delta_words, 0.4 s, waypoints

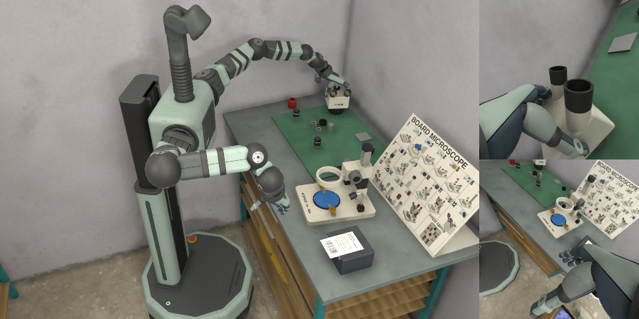R 43 955 924, -46 88 15, 82 36 44, 81, tips 13 -10 103, 18 89 104, 3 90 105, -11 90 102. L 407 1111 1778, 8 100 -1, -100 8 4, 81, tips 15 10 102, 17 -91 101, 3 -89 105, -11 -89 102. Base. Camera 1209, -2 64 77, 100 4 0

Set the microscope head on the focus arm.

R left 1 near 1 cw 1t500500500i500500500m500500500r500500500 L up 19 near 1 tipaway 0 close 8t496477503i500512503m501516501r500507502 B500500500
